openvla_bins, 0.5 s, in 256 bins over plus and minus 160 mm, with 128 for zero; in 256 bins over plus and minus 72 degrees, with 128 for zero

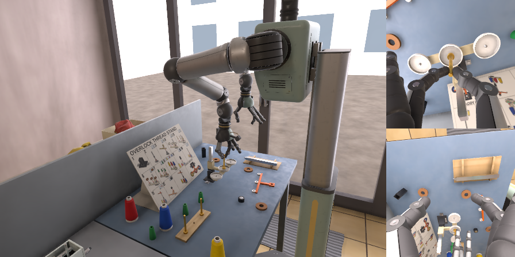R 305 -45 1468, 5 94 33, 85 13 -51, 69, tips 0 -44 145, 23 103 129, 0 43 147, -23 100 132. L 156 135 1259, 3 94 34, -80 22 -56, 2, tips 0 11 144, 23 -90 139, 0 -9 146, -23 -89 140. Base. Camera 701, -5 -94 -33

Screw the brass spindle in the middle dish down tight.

128 128 128 128 128 128 140 128 128 128 128 128 128 128 128 128 128 128 128 128 128 128 131 226 163 0 128 128 128 128 129 129 128 128 128 128 133 131 128 128 128
